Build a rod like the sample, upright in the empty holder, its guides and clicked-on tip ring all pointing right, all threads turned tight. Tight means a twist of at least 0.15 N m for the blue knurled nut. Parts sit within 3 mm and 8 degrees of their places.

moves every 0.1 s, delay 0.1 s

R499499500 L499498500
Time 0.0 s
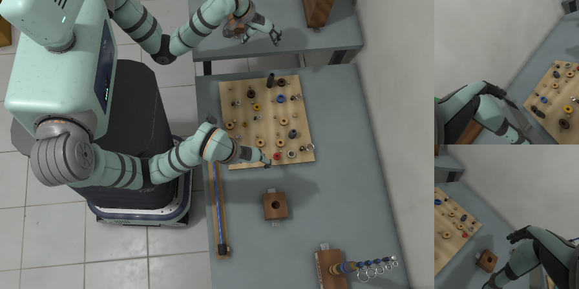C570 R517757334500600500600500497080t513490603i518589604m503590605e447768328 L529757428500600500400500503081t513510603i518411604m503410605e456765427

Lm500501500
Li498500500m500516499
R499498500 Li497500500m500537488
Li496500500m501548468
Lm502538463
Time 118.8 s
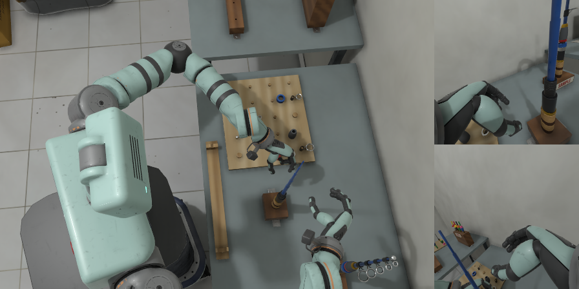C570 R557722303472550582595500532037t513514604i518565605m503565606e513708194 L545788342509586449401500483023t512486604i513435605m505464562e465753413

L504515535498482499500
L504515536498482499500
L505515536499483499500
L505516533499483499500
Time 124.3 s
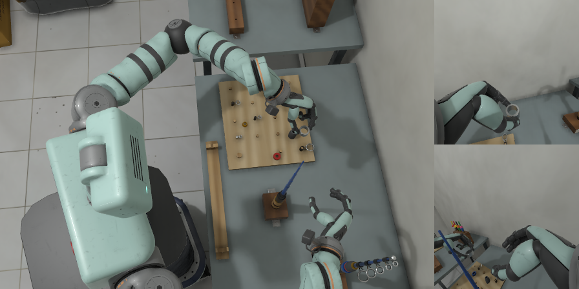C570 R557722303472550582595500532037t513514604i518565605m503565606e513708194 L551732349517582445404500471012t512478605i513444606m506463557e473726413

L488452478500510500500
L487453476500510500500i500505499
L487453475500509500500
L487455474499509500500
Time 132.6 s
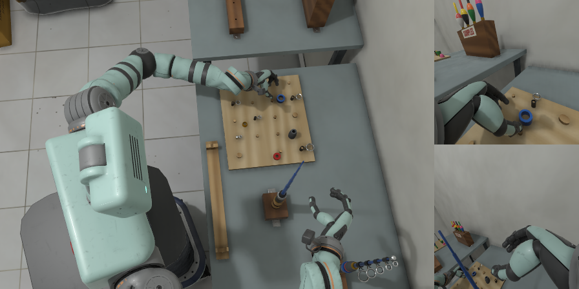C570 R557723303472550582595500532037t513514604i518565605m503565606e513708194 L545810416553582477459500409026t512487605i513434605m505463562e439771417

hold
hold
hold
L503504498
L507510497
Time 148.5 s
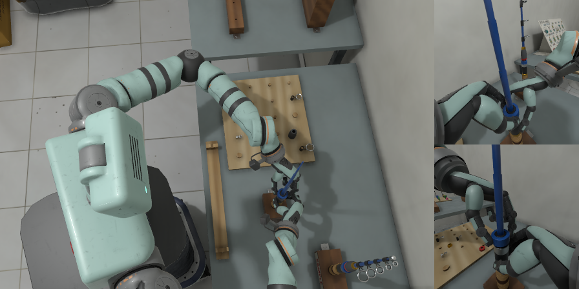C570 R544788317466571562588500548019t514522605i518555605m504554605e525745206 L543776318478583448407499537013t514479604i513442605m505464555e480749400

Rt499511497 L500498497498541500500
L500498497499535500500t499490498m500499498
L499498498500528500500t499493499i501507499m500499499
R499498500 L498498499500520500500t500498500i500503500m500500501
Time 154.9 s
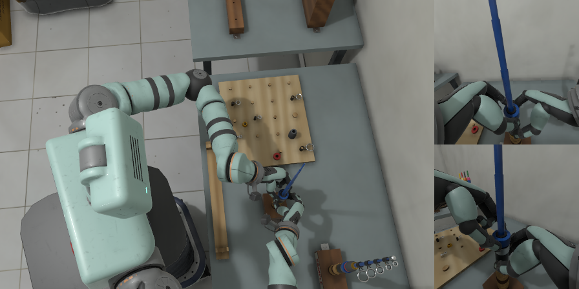C570 R544787317466571562588500548019t513523604i518555605m503555606e525745206 L543776318532582452417500444014t513480604i513443605m506464560e481756393

L501499501500538500500t500490498
L501499501500543500500m500500497
L501499501500545500500
L503499501500546500500e507488497
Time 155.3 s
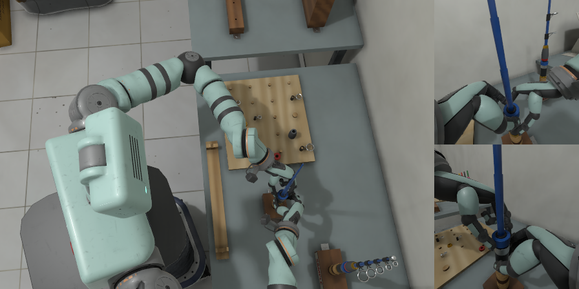C570 R544787317466571562588500548020t513522604i518555605m503555606e525745206 L543776318497583444400499504013t514479604i513443605m506463557e477747404

L504498500499546500500m500500498
L503497498498544500500
L501497497498541500500
L499497497499535500500i501511497m500499498
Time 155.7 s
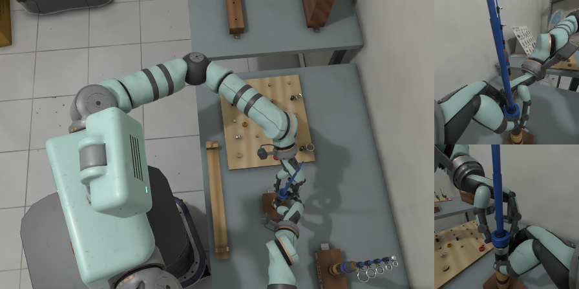C570 R544788317466571562588500548019t513522604i518555605m503555606e525745206 L544776318462582457424499565013t514479604i513443605m506463555e485747393

L498497498500528499500t499493498i501509498
L498498499500519499500t500498500i500503500m499500500
L498498500500511500500t501501500i501500500m500501501
L498498501500502500500t501501500i501499500
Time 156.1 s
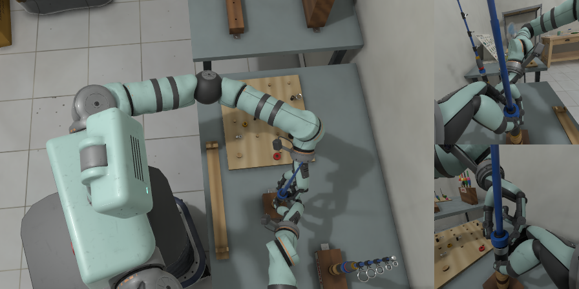C570 R544787317466571562588500548020t513522604i518555605m503554606e525745206 L544776318449582473453501588014t513480604i512442605m505463554e490744381

L498498501501493500500t501502500i501498500
L497498502500484500500t500503500i500498500
L497499502500476500500t500503500i500497500
L497499503500469500500
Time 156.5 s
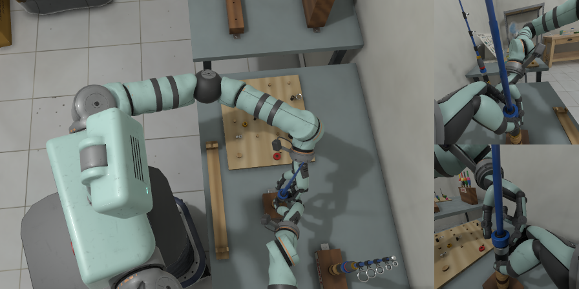C570 R544788317466571562588500548019t513522604i518555605m503555606e525745206 L543776318454582466440500580018t514482604i513439606m506464554e486746390

L497499503500462500500
L496499503500458500500m500500504
L495499501500456500500m500500505e487488524
L494498500500455500500t499501500m500500505e493499510
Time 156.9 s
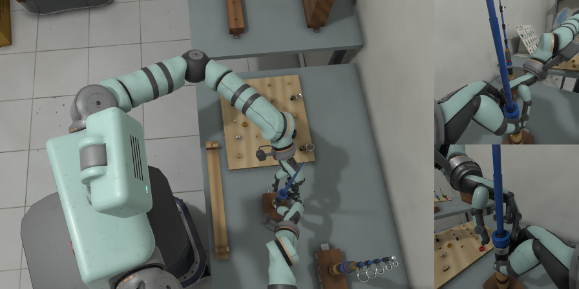C570 R544787317466571562588500548019t513522604i518555605m503555606e525745206 L543776318480582447406499534020t514483604i513438605m506464556e478743404

L495498499500454499500m500500504
L498497499499455499500m500500503
L499497499499459499500t500497500i500503500m500500503
L498498500500465499500t500495500i500505500
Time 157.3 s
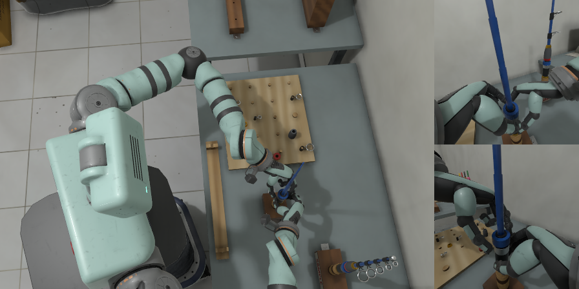C570 R544787317466571562588500548019t513522604i518555605m503555606e525745206 L543776318513582444403499476021t513484604i513437606m506464561e479747402

L498498500501471499500i500505500
L498498499501479500500t500496500i500505500e508513476
L499498500501488500500t500501500i500501500e502517482
L499499501501498500500t500496499i500505499m500500499
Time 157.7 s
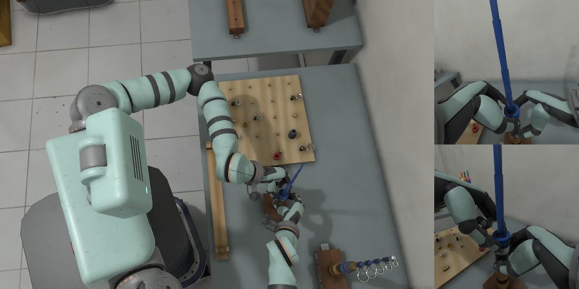C570 R544787317466571562588500548019t513523604i518555605m503555606e525745206 L543776318537581455423500436015t512480605i513441606m506464563e483754390

Rt502511497i500494499m500496499 L500499501501506500500t501492498i501509497m500500498
L500499501500516500500t502488497i501511497m500500497
L500499502500524500500
L500499502500531500500m500500497
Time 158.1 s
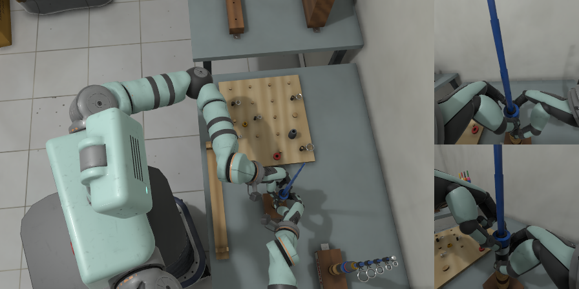C570 R544787317466571562588500548019t513523604i518555606m503555606e525745206 L543776318530582451414500448013t513480604i513443605m506464560e480753396

L501499501500538501500t500490498m500500497
L501499501500543501500
L502499501499545500500m500500497
L503499501499546500500
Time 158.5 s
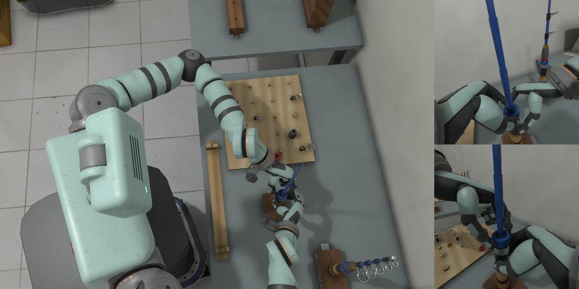C570 R544787317466571562588500548019t513522604i518554606m503554606e525745206 L543776318502583444400499496013t514479604i513443605m506464557e477747404

L504499500499546500500
L503498498499544500500i501511498m500500498
L500498497499541500500
L499498497499535500500
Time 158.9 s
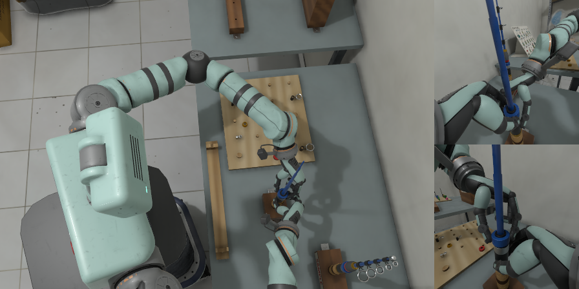C570 R544788317466571562588500548019t514522604i518555606m503554606e525745206 L544776318462582457424499565013t514479604i512443605m506464555e485745393

L498498498499528500500t500493498i502508498m500499499
L498498499500520500500t500498499i501503499m500499500
L498498500500511500500t501501500i500499500m500500501
L498498501500502500500t501501500i500499500
